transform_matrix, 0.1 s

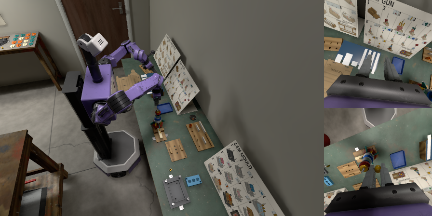R 419 -109 267, 0 1 -100, 1 100 1, 18. L 449 204 304, 54 17 -82, 29 -96 0, 37. Base. Camera 296 -880 1171, 13 61 -78, 99 -16 4
right matrix: -1.000 0.011 0.004 0.419 0.011 1.000 0.006 -0.109 -0.004 0.006 -1.000 0.267; gripper: 0.018
left matrix: 0.787 0.295 0.543 0.449 0.242 -0.955 0.168 0.204 0.568 -0.001 -0.823 0.304; gripper: 0.037
base: 0.000 0.000 0.000

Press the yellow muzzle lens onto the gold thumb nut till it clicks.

right matrix: -1.000 0.011 0.000 0.424 0.011 1.000 0.001 -0.142 0.000 0.001 -1.000 0.266; gripper: 0.000
left matrix: 0.787 0.295 0.542 0.449 0.242 -0.955 0.169 0.204 0.568 -0.002 -0.823 0.304
